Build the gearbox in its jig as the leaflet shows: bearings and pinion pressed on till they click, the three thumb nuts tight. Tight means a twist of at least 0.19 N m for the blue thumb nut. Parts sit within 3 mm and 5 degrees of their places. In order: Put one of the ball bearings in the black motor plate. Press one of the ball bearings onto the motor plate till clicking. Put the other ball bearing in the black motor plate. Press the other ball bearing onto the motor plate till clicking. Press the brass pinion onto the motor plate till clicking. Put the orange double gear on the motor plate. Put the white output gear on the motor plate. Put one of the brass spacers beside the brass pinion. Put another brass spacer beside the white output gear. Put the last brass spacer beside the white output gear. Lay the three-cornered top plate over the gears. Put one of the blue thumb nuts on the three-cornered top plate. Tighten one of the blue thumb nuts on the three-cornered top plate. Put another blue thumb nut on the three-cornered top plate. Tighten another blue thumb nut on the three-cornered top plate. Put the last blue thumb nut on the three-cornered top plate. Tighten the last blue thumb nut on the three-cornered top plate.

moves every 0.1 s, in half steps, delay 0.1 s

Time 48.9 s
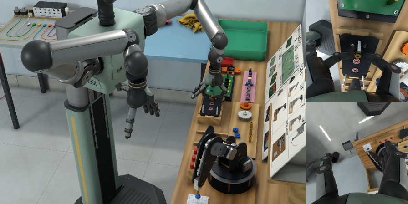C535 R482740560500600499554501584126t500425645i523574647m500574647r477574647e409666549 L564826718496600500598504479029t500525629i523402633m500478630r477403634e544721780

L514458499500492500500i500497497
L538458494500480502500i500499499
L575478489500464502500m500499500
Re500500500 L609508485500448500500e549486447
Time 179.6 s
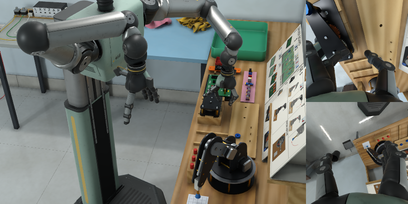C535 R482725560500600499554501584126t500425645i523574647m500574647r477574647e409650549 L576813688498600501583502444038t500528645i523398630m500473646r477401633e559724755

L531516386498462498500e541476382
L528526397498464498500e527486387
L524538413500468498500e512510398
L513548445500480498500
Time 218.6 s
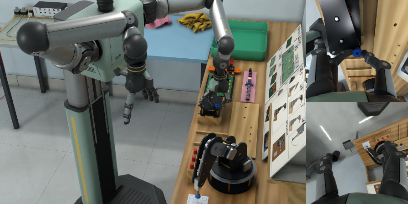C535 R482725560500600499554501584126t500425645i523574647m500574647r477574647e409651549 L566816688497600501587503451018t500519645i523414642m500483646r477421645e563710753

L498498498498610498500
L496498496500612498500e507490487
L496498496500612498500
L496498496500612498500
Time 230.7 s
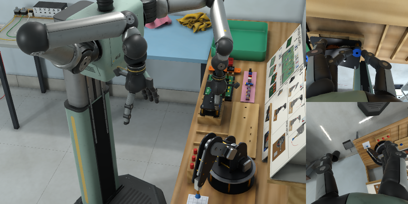C535 R482725560500600499554501584126t500425645i523574647m500574647r477574647e409650549 L566816688500600503475503403018t500519644i523422645m500483646r477422645e564707750

hold
L498498502500514498500e502492500
L498498502498526498500
L498498502500530500500
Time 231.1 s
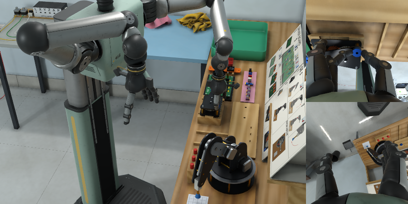C535 R482725560500600499554501584126t500425645i523574647m500574647r477574647e409651549 L566816688501600503469503405018t500519644i523422645m500483646r477422645e564706750

L498498502500528500500
L498498500500518500500
hold
hold
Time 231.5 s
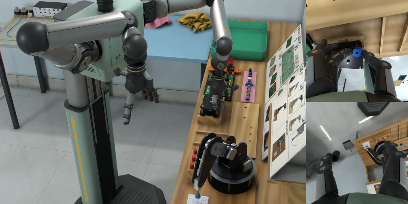C535 R482725560500600499554501584126t500425645i523574647m500574647r477574647e409651549 L566816688501600503454503412018t500519644i523422645m500483646r477422645e564706750

L498498502500514500500
L498498502500526498500
L498498502498530498500
L498498502498526500500
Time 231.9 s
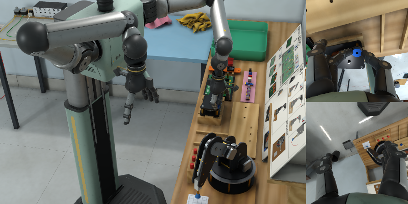C535 R482725560500600499554501584126t500425645i523574647m500574647r477574647e409651549 L566816688501600503446503416019t500519644i523422645m500483646r477422645e564706750

L498498500500518500500
hold
hold
L498498502500500500500t500485494m500523490
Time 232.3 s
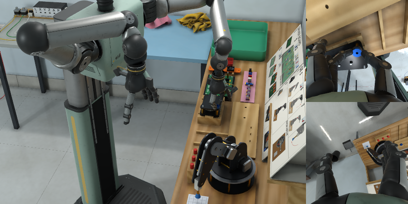C535 R482725560500600499554501584126t500425645i523574647m500574647r477574647e409651549 L566816688502600502436503423019t500519644i523422645m500483646r477422645e564706750

Lt500495498m500508497
Lt500501500m500499500
L498498500500504500500
hold
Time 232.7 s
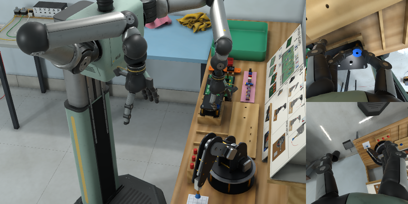C535 R482725560500600499554501584126t500425645i523574647m500574647r477574647e409651549 L566816688501600503437503423021t500521644i523422645m500482646r477422645e564706750

Lt500501500m500500499
Lt500503500m500498500
Lt500507500i500492496m500493500r500492496
Lt500508500i500486492m500492500r500484491
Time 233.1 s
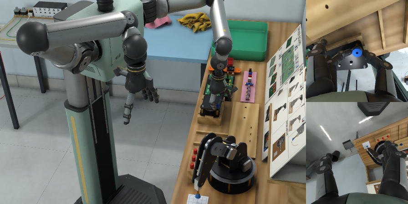C535 R482725560500600499554501584126t500425645i523574647m500574647r477574647e409651549 L566816688501600503436503423026t500523645i523422645m500480646r477422645e564706750

Lt500505500i500485491m500495500r500483490
L498496502t500502500i500487491r500485490
L498480502i500488491r500490492
L500464496i500491493r500493494
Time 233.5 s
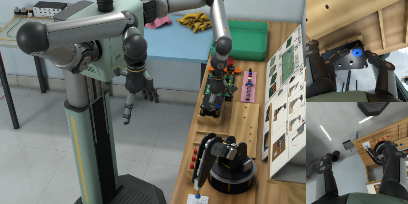C535 R482725560500600499554501584126t500425645i523574647m500574647r477574647e409651549 L566814689501600502436503424038t500529645i523404634m500474646r477403633e564705751

L509472473500488500500r500495496
L525492447498474502500e521494448
L538516418498460502500i500499499e530506411
L548534397498450502500i500499499
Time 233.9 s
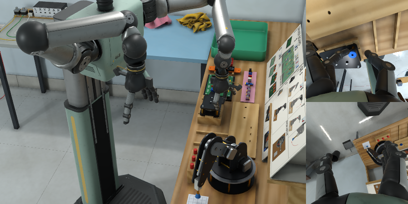C535 R481725560500600499554501584126t500425645i523574647m500574647r477574647e409650549 L570811681501600502447502416038t500529645i523398630m500474646r477397629e566704746

L552542389498446502500
L552542393498446500500
L550542395498446498500
L547540401498448498500
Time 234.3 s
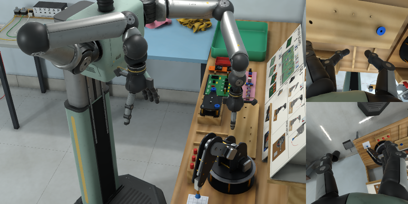C535 R482725560500600499554501584126t500425645i523574647m500574647r477574647e409651549 L582821656499600501485501401038t500529645i523398629m500474646r477397629e571710722

L537530422498460498500
L525520447498474498500
L514510475498486498500
hold
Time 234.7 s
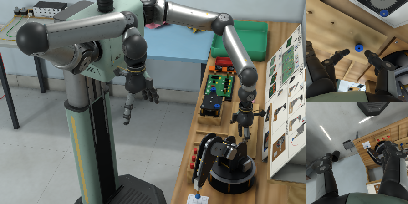C535 R482725560500600499554501584126t500425645i523574647m500574647r477574647e408651549 L589827640499600500512500401038t500529645i523398629m500474646r477397629e569718702

hold
hold
L498498500500500500500
hold
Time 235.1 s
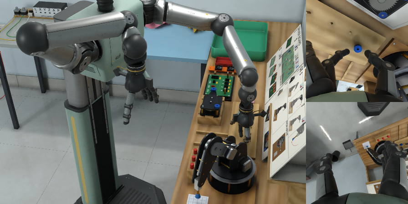C535 R481725560500600499554501584126t500425645i523574647m500574647r477574647e408651549 L590827640500600499513499401038t500529645i523398629m500474646r477397629e568718702

hold
hold
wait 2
L500498504
hold
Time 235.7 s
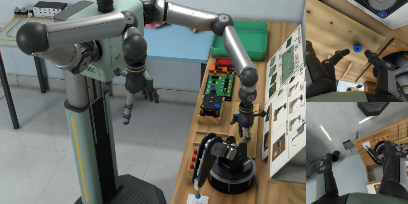C535 R481725560500600499554501584126t500425645i523574647m500574647r477574647e408651549 L590827640500600500513500401038t500529645i523398629m500474646r477397629e568718701

hold
hold
L494510501
L492522499
L494526501
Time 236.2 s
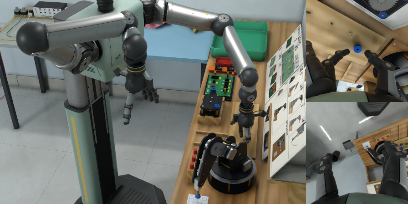C535 R482725560500600499554501584126t500425645i523574647m500574647r477574647e408651549 L589828640500600499513500401038t500529645i523398629m500474646r477397629e568719701

L498524502
L498516502
L498508500
hold
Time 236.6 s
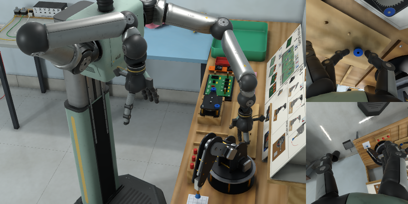C535 R482725560500600499554501584126t500425645i523574647m500574647r477574647e408651549 L589834640500600500513500401038t500529645i523398629m500474646r477397629e567722700

L498500502
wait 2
Lt500499500m500501500
L498498502t500495500m500505500
Lt500492500m500508500
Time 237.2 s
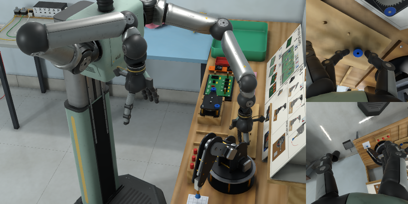C535 R482725560500600499554501584126t500425645i523574647m500574647r477574647e408651549 L589834640500600499513500401037t500528645i523398629m500474646r477397629e567723700

Lt500489500m500510500
Lt500498499m500503499
Lt500493498i500504503m500510497r500504503
Lt500488495i500506505m500519492r500506505
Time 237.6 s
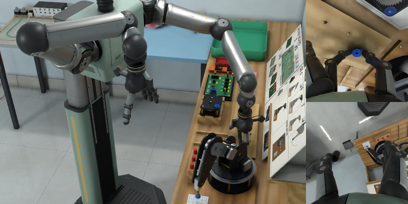C535 R481725560500600499554501584126t500425645i523574647m500574647r477574647e408651549 L589834640500600499513500401024t500522645i523398629m500480646r477398629e567723700

Lt500485495i500506505m500523491r500506505
Li500506505m500521491r500506505
Lt500485495i500506505m500521491r500506505
Li500507505r500507505
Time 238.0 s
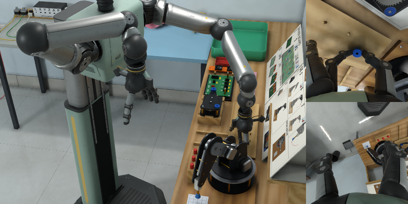C535 R482725560500600499554501584126t500425645i523574647m500574647r477574647e408651549 L589834640500600499513500401019t500520644i523405635m500483645r477405635e567723700

Li500507504r500507504
Li500507504r500506504
Li500507504r500506504
L498496502i500507504r500507504
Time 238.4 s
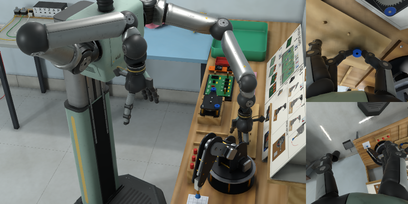C535 R482725560500600499554501584126t500425645i523574647m500574647r477574647e408651549 L589834640500600499513500401019t500520644i523414641m500483645r477413641e567723700

L498490502i500507504r500504502
L496482502502496500500
L487470515502472500500i500504501r500502501
L477462528500446500500
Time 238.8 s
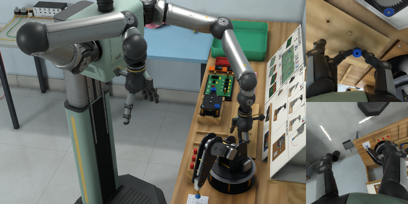C535 R482725560500600499554501584126t500425645i523574647m500574647r477574647e408651549 L588831640500600500517500402019t500520644i523420644m500483645r477417643e567722700

L470466543500422502500
L465472552500406502500e506500562
L463476554500400502500
L463476552500400502500
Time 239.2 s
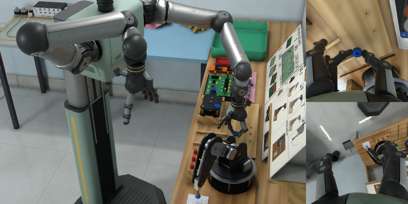C535 R481725560500600499554501584126t500425645i523574647m500574647r477574647e408651549 L581825649501600500571499429019t500520644i523422644m500483645r477419644e569720713

L461478552500398502500
L461476552500398502500e495498557
L461476552500400502500e497484549
L461476552500398504500e496480547
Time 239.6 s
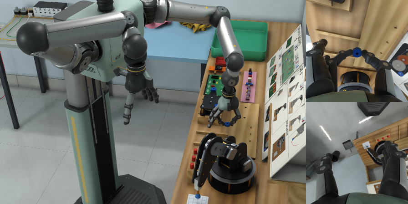C535 R482725560500600499554501584126t500425645i523574647m500574647r477574647e408651549 L573819660501600499600499499019t500520644i523422644m500483645r477419644e568721728

L461478552500398504500e496476543
L461476552502400502500e492484547
L461476550502400502500e492480545
L461478552500398502500e490480541
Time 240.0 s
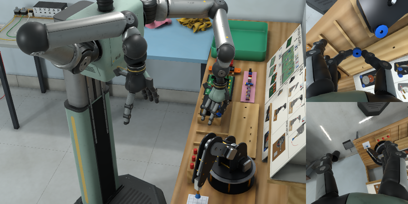C535 R482725560500600499554501584126t500425645i523574647m500574647r477574647e409651549 L564814673501600500565499576019t500520644i523422644m500483645r477419644e566715741

L463476550500398502500e488482543
L461476552502400502500e490474539
L461476552502398502500e486480544
L462478548500402502500e482488544
